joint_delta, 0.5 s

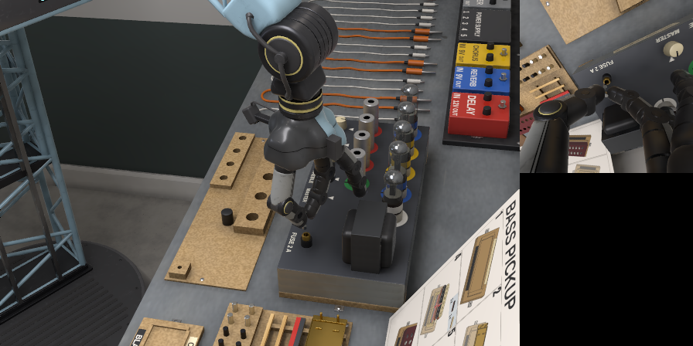R joints -4 54 11 78 -12 48 -77, 846 141 120, 0 0 -100, -9 100 0, 1, tips 0 -14 175, 30 96 176, 0 11 178, -30 96 176. Torso joints 667. Camera 1507 -495 867, -62 52 -59, 68 73 -7

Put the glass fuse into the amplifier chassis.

R498502500500500498502499t500505498i500500500m500489496r500500500
